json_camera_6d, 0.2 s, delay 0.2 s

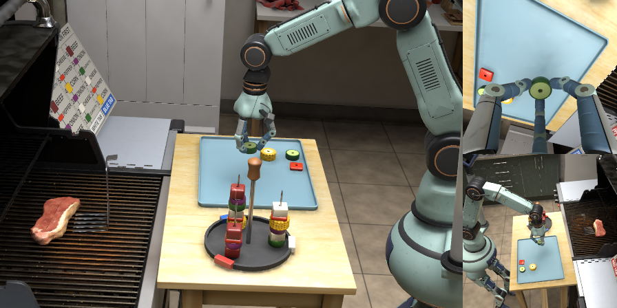R 48 -25 1691, -6 88 48, -99 -10 6, 33, tips 0 -23 146, 22 14 146, -21 12 146. Base. Camera 1832, 6 -88 -47
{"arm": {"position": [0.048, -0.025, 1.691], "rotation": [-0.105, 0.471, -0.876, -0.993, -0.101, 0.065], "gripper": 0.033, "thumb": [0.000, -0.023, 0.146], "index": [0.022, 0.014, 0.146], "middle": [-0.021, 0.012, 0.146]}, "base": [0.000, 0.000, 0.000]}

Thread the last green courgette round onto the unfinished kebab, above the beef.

{"arm": {"position": [0.020, -0.029, 1.590], "rotation": [-0.097, 0.473, -0.876, -0.994, -0.089, 0.062], "gripper": 0.018, "thumb": [0.000, -0.016, 0.143], "index": [0.013, 0.009, 0.143], "middle": [-0.012, 0.007, 0.142]}, "base": [0.000, 0.000, 0.000]}
